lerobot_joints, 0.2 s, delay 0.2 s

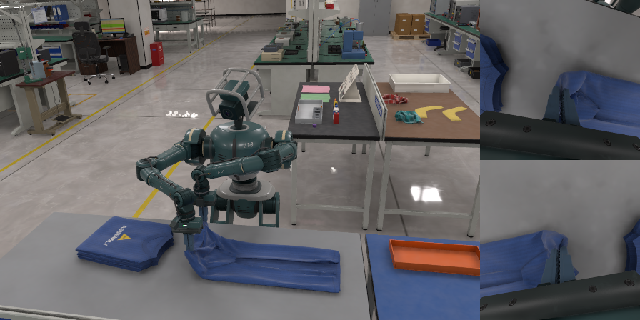R joints 92 25 -93 78 88 -81 -126, 563 -103 927, 13 5 -99, 0 -100 -5, 3. L joints 106 -5 -104 95 101 -76 97, 354 -103 928, 7 1 -100, 0 100 1, 4. Torso joints 357. Base. Camera 1802 371 1875, -89 -19 -41, -19 98 -4
{"right_j1.pos": 92.2, "right_j2.pos": 24.9, "right_j3.pos": -93.4, "right_j4.pos": 78.2, "right_j5.pos": 88.1, "right_j6.pos": -81.1, "right_j7.pos": -126.0, "right_grip.pos": 3, "left_j1.pos": 105.8, "left_j2.pos": -4.5, "left_j3.pos": -103.7, "left_j4.pos": 94.7, "left_j5.pos": 101.0, "left_j6.pos": -75.6, "left_j7.pos": 96.5, "left_grip.pos": 4, "t1.pos": 357.3, "forward.pos": 0.0, "left.pos": 0.0, "turn_left.pos": 0.0}

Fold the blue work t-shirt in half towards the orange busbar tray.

{"right_j1.pos": 93.8, "right_j2.pos": 23.8, "right_j3.pos": -92.3, "right_j4.pos": 79.2, "right_j5.pos": 87.8, "right_j6.pos": -81.8, "right_j7.pos": -124.0, "right_grip.pos": 5, "left_j1.pos": 108.1, "left_j2.pos": -1.2, "left_j3.pos": -102.1, "left_j4.pos": 98.5, "left_j5.pos": 101.7, "left_j6.pos": -76.8, "left_j7.pos": 96.9, "left_grip.pos": 6, "t1.pos": 357.3, "forward.pos": 0.0, "left.pos": 0.0, "turn_left.pos": 0.0}
